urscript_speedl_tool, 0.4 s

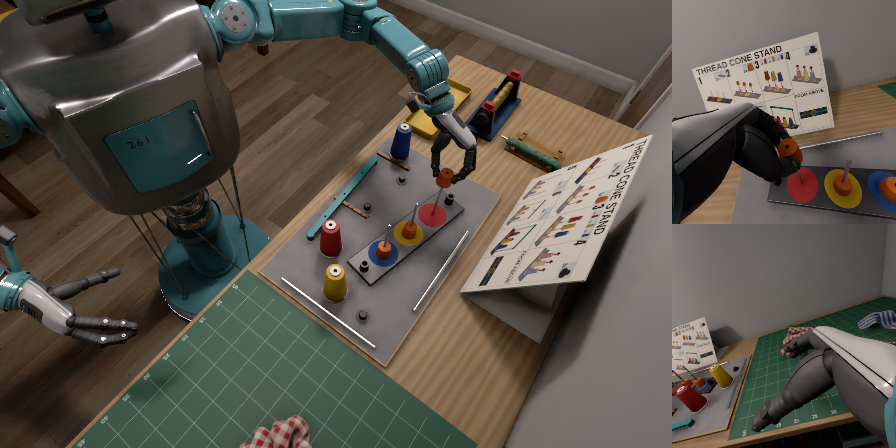R -361 651 269, 75 50 42, 49 0 -87, 96, tips 15 -12 123, 21 106 124, 4 106 125. L 250 686 581, -17 90 -40, -93 -1 37, 25, tips 15 -28 124, 21 -68 125, 4 -68 125. Base. Camera 860, 1 84 55, 100 -1 0

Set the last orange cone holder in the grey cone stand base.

speedl(in_tool([0.000, 0.000, 0.000, 0.00, 0.00, 0.00]), a=5) # right
rq_move(0) # right
set_thumb([0.000, 0.000, 0.000]) # right
set_index([0.000, 0.000, 0.000]) # right
set_middle([0.000, 0.000, 0.000]) # right
speedl(in_tool([-0.014, 0.001, 0.030, 0.00, 0.00, 0.00]), a=5) # left
rq_move(229) # left
set_thumb([0.000, 0.000, 0.000]) # left
set_index([0.000, 0.000, 0.000]) # left
set_middle([0.000, 0.000, 0.000]) # left
set_base([0.000, 0.000, 0.000])
